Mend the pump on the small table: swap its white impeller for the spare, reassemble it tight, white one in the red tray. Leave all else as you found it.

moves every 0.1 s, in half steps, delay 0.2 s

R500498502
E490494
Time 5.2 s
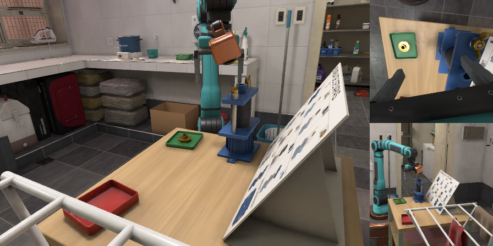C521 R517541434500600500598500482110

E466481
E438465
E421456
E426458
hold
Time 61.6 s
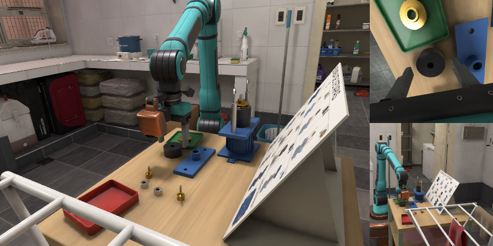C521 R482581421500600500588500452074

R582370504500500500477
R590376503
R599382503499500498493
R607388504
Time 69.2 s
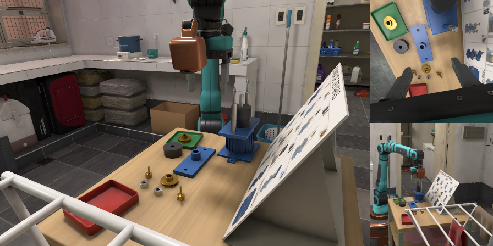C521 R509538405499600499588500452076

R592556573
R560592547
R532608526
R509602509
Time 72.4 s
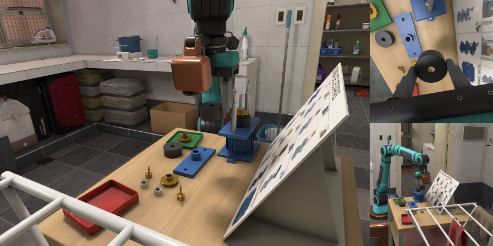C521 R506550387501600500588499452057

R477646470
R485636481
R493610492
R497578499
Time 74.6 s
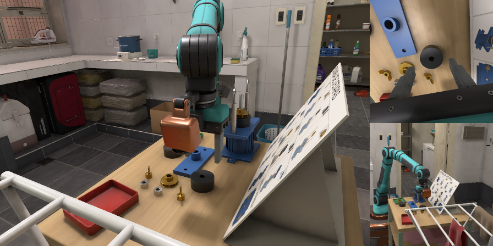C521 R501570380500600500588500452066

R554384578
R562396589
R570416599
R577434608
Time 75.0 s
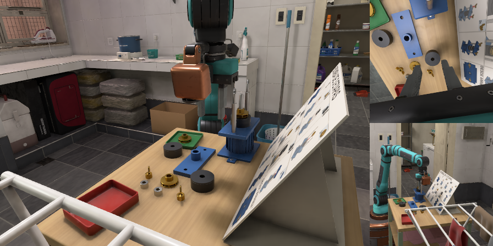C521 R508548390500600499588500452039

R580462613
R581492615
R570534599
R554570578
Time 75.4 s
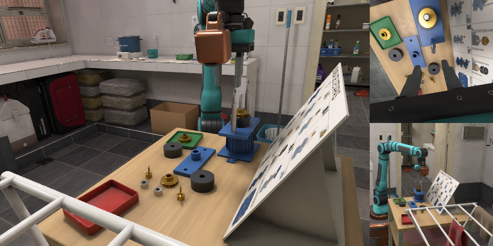C521 R521536407500600499588500452039

R531600545
R514612522
R504596507
R499570503
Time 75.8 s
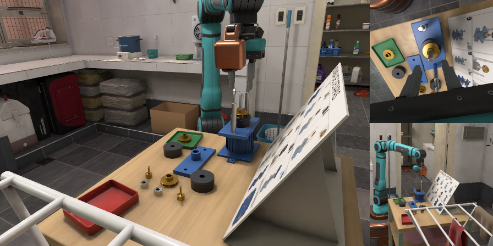C521 R531543421500600499588500452039

R499536503
R499514503
R499502503
hold
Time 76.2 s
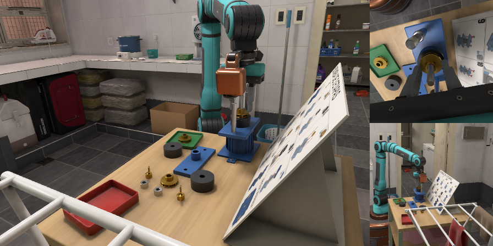C521 R532560422500600500588500452039

hold
R499498503500500500461
hold
hold
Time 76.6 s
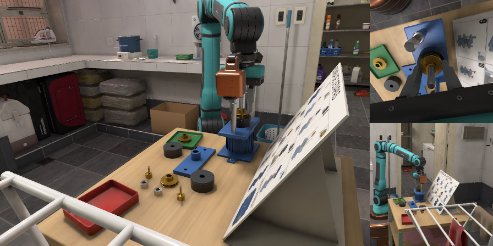C521 R532560422500600500588500452039

hold
R500484500
R500462500
R500432500
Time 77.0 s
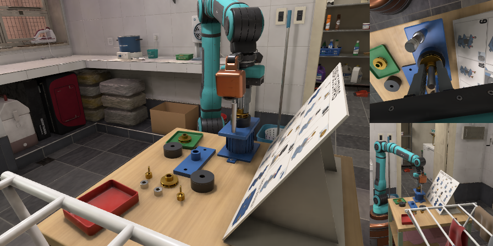C521 R532560423500600500588500452020

R499408503
R498392501
R497382499
R492382486
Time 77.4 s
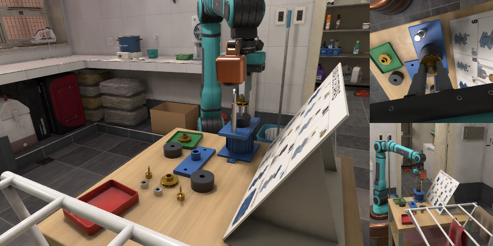C521 R532549422500600500588500452020

R483390468
R469422439
R457468412
R449514394
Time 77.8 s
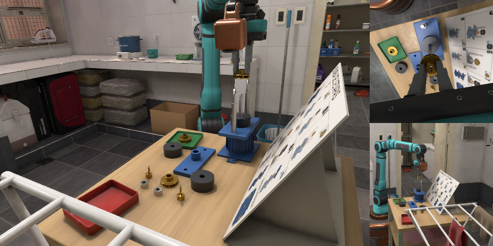C521 R531532420500600499588500452020

R444552389
R445576391
R446590397
R450598400
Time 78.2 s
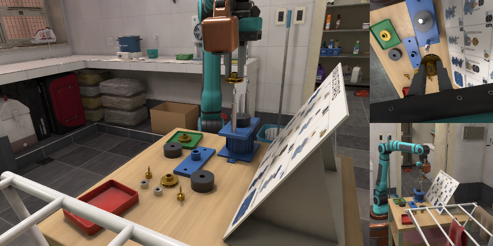C521 R522532401500600500588500452020

R453604405
R455608409
R456612412
R458616416
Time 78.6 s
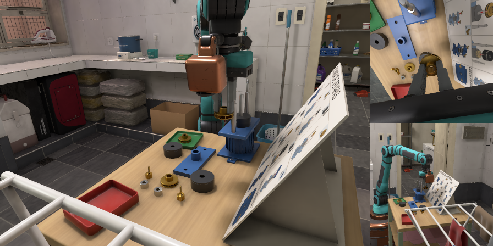C521 R513549384500600500588500452020

R459620420
R463620429
R469618439
R479604457
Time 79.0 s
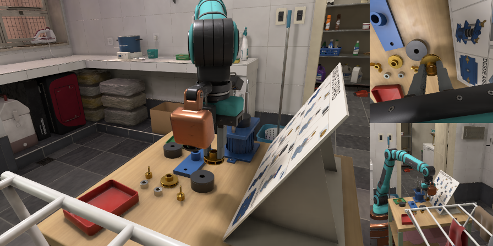C521 R506570369500600500588500452020

R488582477
R495552491
R498524501
hold
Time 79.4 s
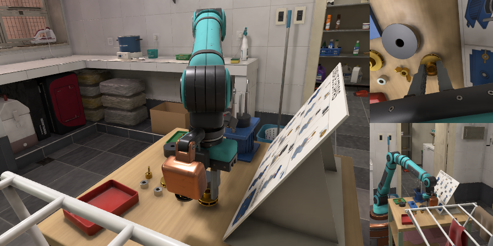C521 R502587362500600500588500452020

hold
R501498502500500500517
hold
hold
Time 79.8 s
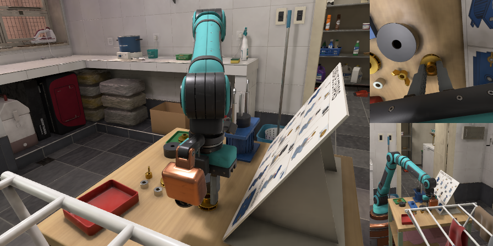C521 R502589362500600500588500452020

hold
R499494503
R500472504
R503444510
R515410531
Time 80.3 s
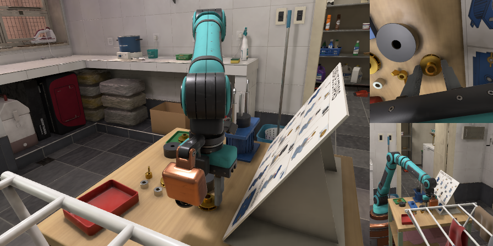C521 R502589362500600500588500452037

R526390556500500500515
R539384584
R547388599500500500520
R553400610
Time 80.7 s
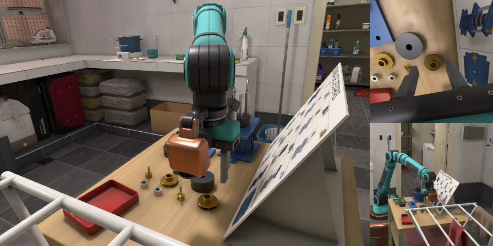C521 R504577366500600500588500452051

R557406617500500500505
R558414623
R560420627
R561428628
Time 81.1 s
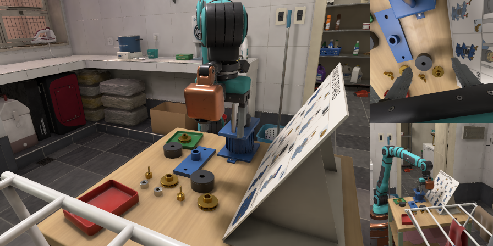C521 R513560383500600499588500452077

R562438630
R561456628
R555476618
R542512589
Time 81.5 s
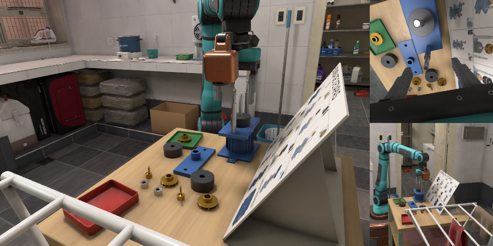C521 R525546408500600499588500452077

R525548555
R512586526
R503606510
R500598504
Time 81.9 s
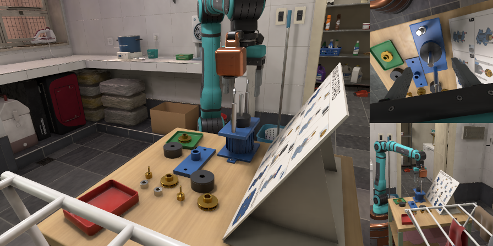C521 R531547422500600499588500452077

R499574503
R499542503
hold
hold
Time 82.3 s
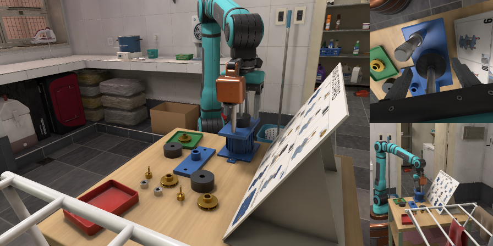C521 R532565422500600500588500452077

hold
R498496501500500500460
R498498501500500500460
R498498501500500500460
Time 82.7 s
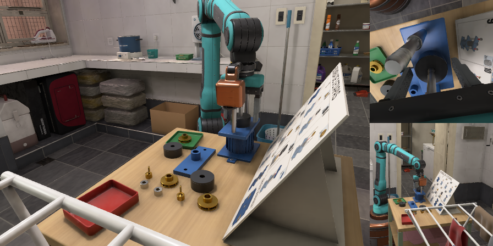C521 R532566423500600500588500452077

R501498502500500500490
R501494502500500500490
R501472502500500500490
R499446503
R499416503
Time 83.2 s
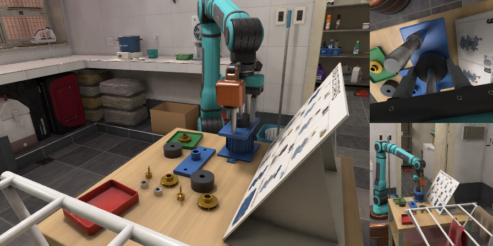C521 R532566422500600500588500452057

R499398503
R498388501
R498386501
R498394501
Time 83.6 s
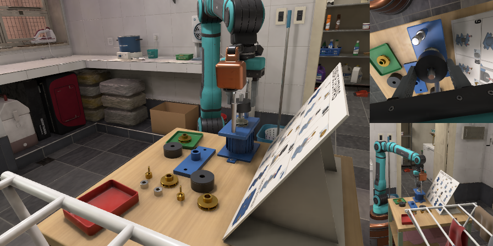C521 R532553422500600500588500452057

R491408500
R467436493
R434466484
R399502473
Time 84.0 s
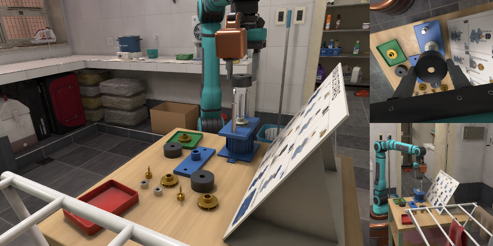C521 R531535422500600500588500452057

R375530468
R364552465
R364564465
R370576466
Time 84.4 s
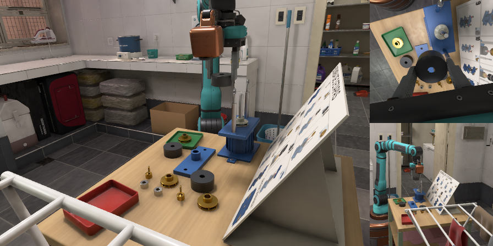C521 R517535418501600500588500452057

R375586468
R383598470
R392606473
R404618475
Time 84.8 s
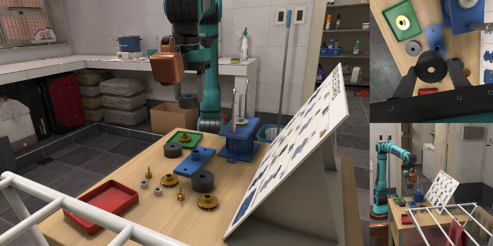C521 R495547412501600500588499452057

R418626479
R439632485
R458628491
R480606497
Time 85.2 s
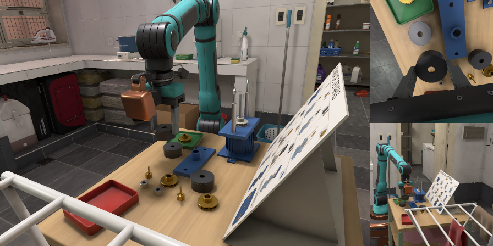C521 R477567407501600500588500452057

R493576499
R501540502
R501516502
hold
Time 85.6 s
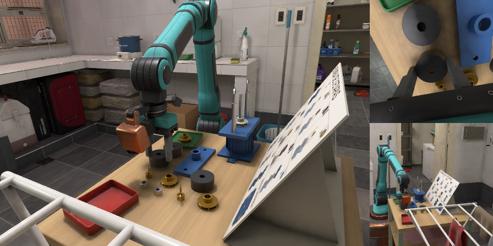C521 R472587406500600500588500452057

hold
R501500502500500500517
hold
hold
hold
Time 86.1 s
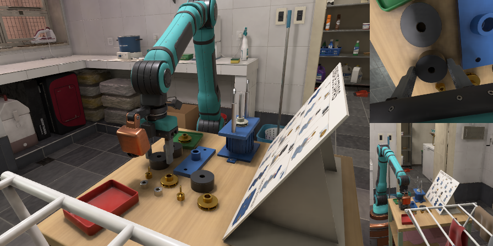C521 R472588406500600500588500452071

R503482501
R505458502
R519422506
R539390513
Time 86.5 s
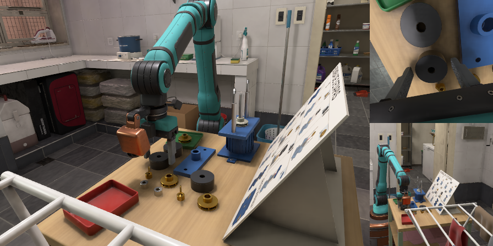C521 R472588406500600500588500452074

R563372520500500500488
R581366524
R597372527500500500484
R605378529
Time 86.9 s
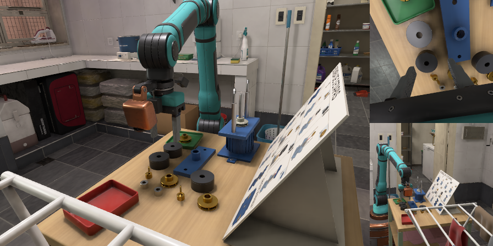C521 R477572407500600500588500452063

R613386532500500500493
R619394535
R627404536
R633416539
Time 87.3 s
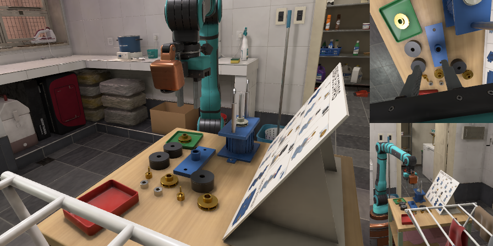C521 R496549413499600500588500452039

R633440539
R628476537
R606528531
R574582523
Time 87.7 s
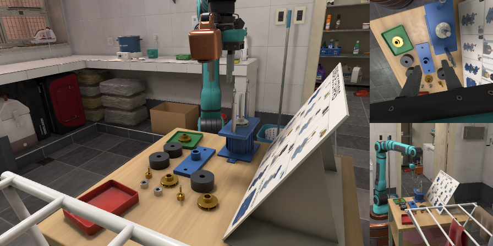C521 R516537418499600500588501452039

R541622512
R517642507
R505628504
R502600504
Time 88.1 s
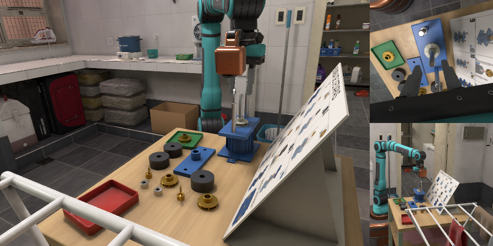C521 R531546422499600500588501452039

R499562503
R499530503
R498510501
hold
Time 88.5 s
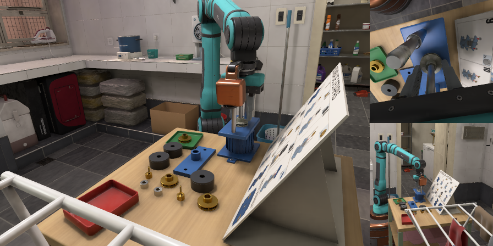C521 R532566422500600500588500452039

hold
R501498502500500500461
hold
hold
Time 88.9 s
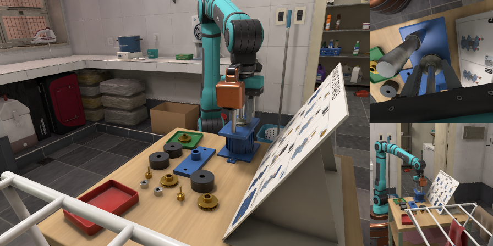C521 R532567422500600500588500452038

hold
R498484501
R498460501
R499430503
R499406503
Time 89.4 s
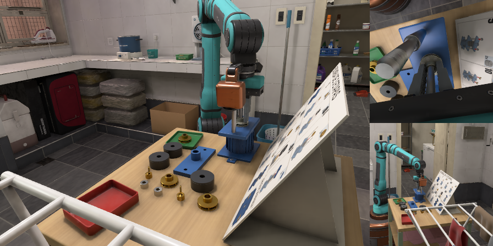C521 R532567422500600500588500452020

R499394503
R499388503
R498390501500502500500
R495396498500506500500
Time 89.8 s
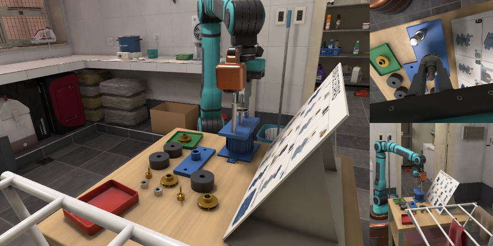C521 R532556422500600500588500452020

R476410486500514500500
R449428467500522500500
R417456447500532500500
R394486428500542500500
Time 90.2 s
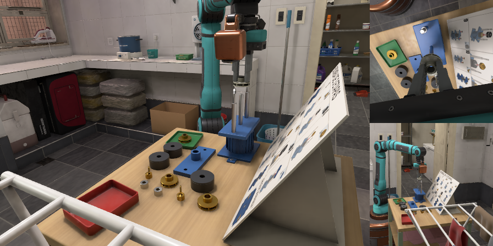C521 R531536422500600500586500449020

R382512420500550500500
R378530416500556500500
R379544419500562500500
R381552421499566501500
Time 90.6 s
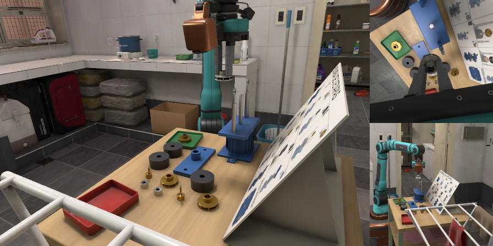C521 R515531411500600500572500431020

R381558422499568502500
R383562422499568502500
R386566423499568502500
R389570424499568502500
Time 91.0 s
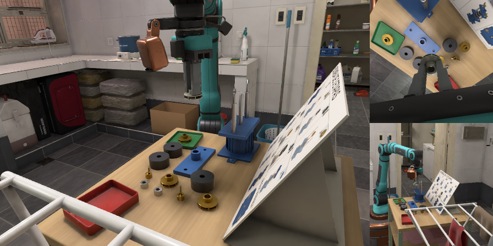C521 R494540396501600500542500409020

R391572423500568502500
R391576425500566500500
R392578425500562500500
R394582428500558500500
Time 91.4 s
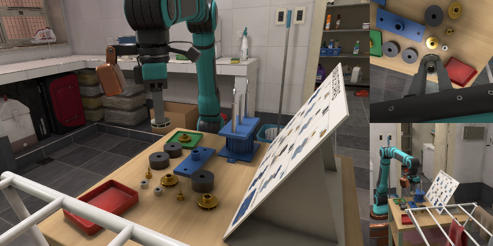C521 R477550385500600500508500400020

R399580432500550502500
R407580437499544502500
R425572447499532503500
R449560465498522501500
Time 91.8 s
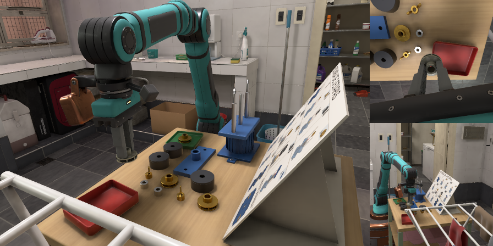C521 R459564372501600500471501404020

R471538481500514500500
R487518493
hold
hold
